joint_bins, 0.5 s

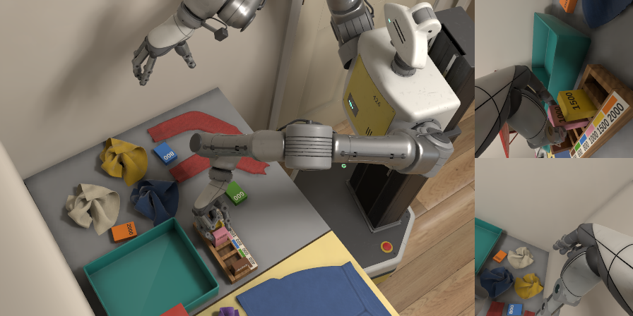R joints 154 40 -132 82 132 -56 48, 677 -82 484, 0 0 -100, 100 0 0, 104, tips 9 -10 133, 25 112 135, 7 113 135, -11 113 131. L joints 118 25 -128 87 -97 82 -103, 629 171 79, -17 70 -69, -97 -23 0, 23, tips 14 -22 134, 16 -73 135, 7 -49 68, -11 -47 60. Torso joints 580. Base. Camera 873 760 1504, -22 -47 -85, -94 34 6

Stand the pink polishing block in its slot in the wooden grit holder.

128 128 128 128 128 128 128 255 128 128 128 128 128 128 128 128 128 128 128 128 124 125 127 126 126 127 131 19 128 128 128 128 128 128 128 128 128 128 128 128 128 128 128 128
